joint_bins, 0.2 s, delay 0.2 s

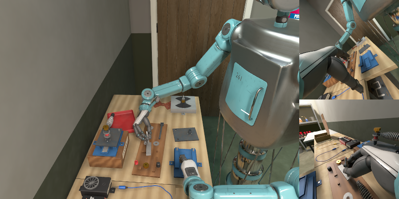R joints 22 21 -15 66 82 -60 -17, 482 -156 90, -23 70 -67, 95 31 0, 1, tips 15 37 124, 23 52 125, 6 55 125. L joints 29 32 -34 76 104 -77 -89, 403 138 131, -6 -44 -90, 11 89 -44, 96, tips 15 12 123, 24 -105 124, 6 -106 125. Torso joints 431. Base. Camera 657 649 825, -20 -82 -53, -97 25 -3

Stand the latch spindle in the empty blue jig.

117 132 128 156 121 130 150 0 128 128 128 128 128 128 128 128 128 128 128 128 128 128 128 128 255 128 128 128 128 128 128 128 128 128 128 128 128 128
